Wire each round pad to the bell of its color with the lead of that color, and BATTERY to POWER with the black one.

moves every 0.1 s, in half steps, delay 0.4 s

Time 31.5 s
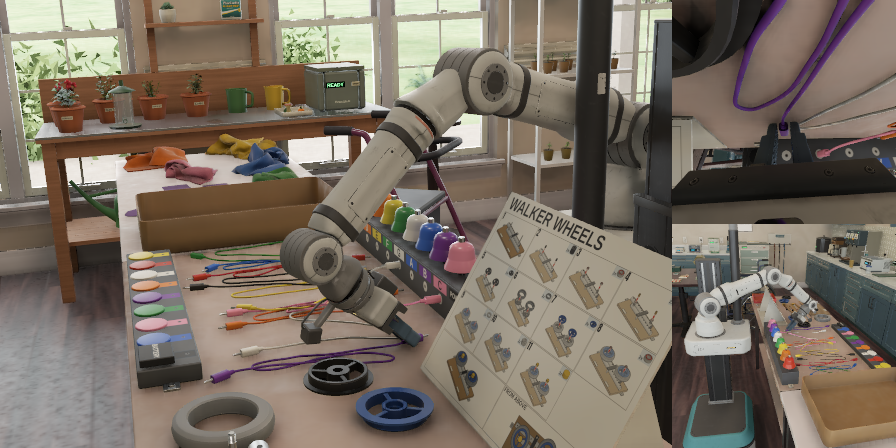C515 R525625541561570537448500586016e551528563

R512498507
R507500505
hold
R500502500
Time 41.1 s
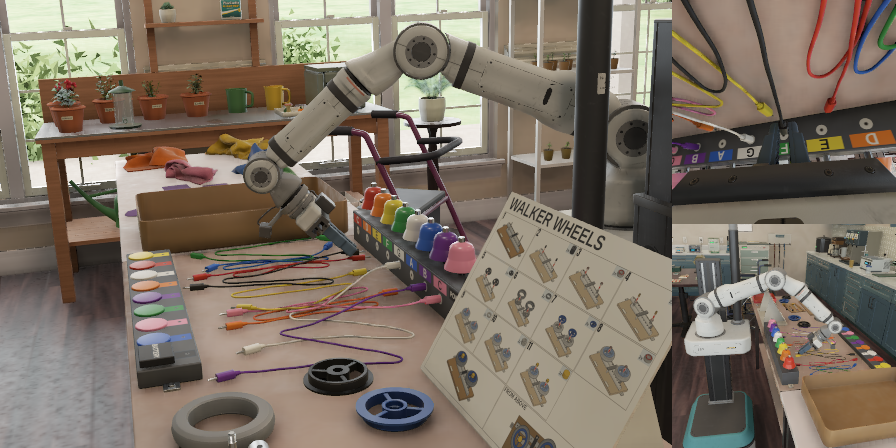C515 R505613629571570502497500600011e539516622

R536500394500492500500
R535500391500492500500
R535498391500492500500
R534500393499492502500
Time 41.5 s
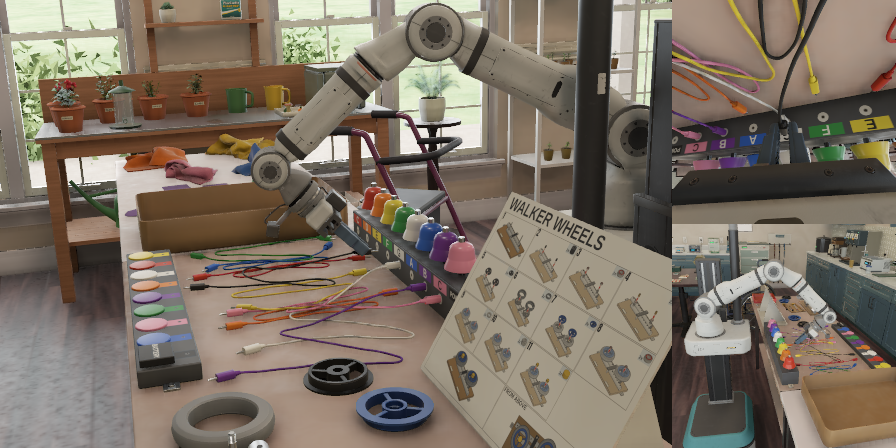C515 R512611608571570506492500600011e543509609

R536500394499492502500
R534498393499492502500
R534500393498492504500
R533500396498490504500
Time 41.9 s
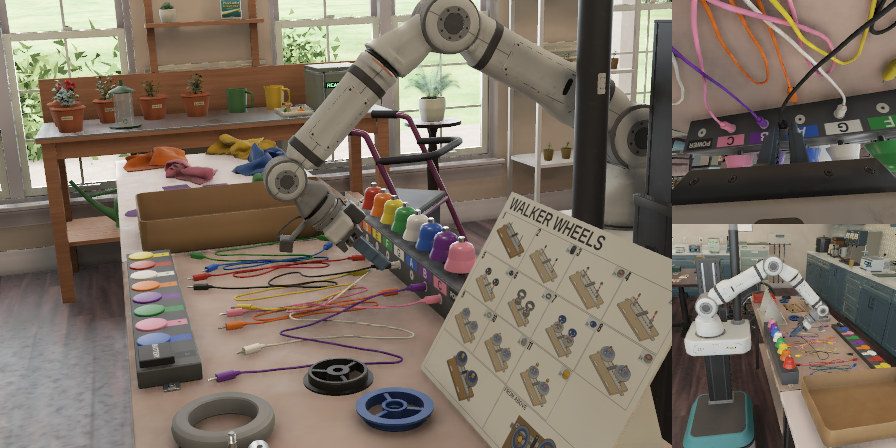C515 R520611586570570510486499599011e547507595

R531502405498490504500
R530516428498492504500
R529532454497494501500
R522536479
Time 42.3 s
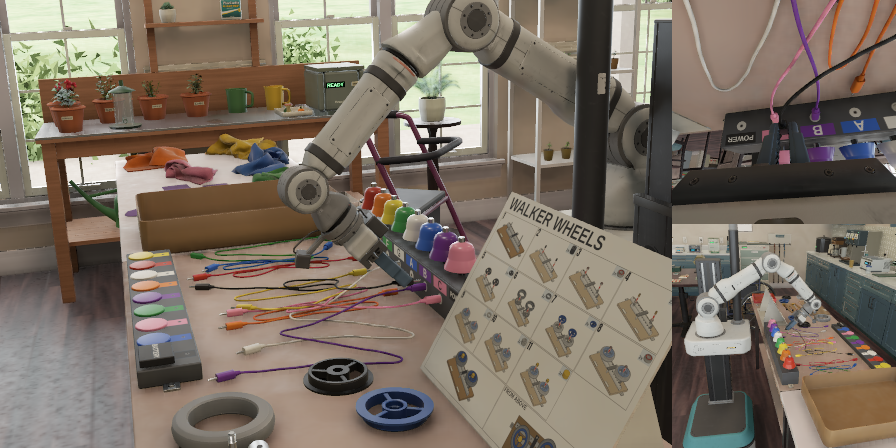C515 R527611563568572515479499598011e552507581

R513530495
R505516502
hold
hold
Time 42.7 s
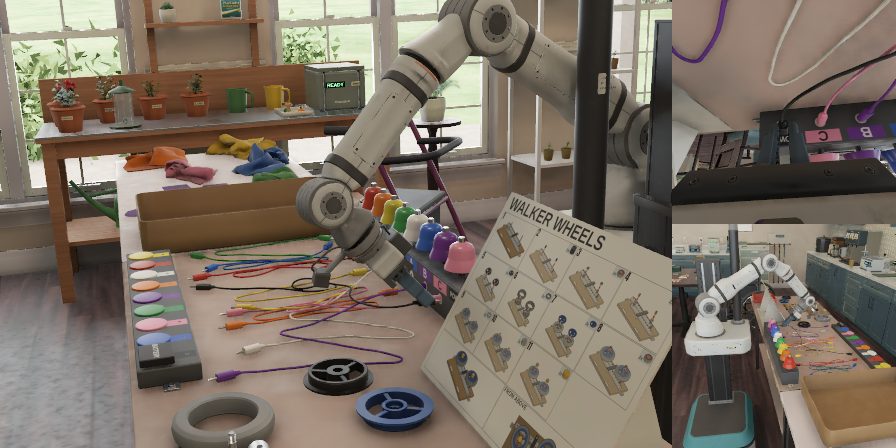C515 R534615549566573518474500596011e554509573

hold
hold
R509500504
R519500506500498500500
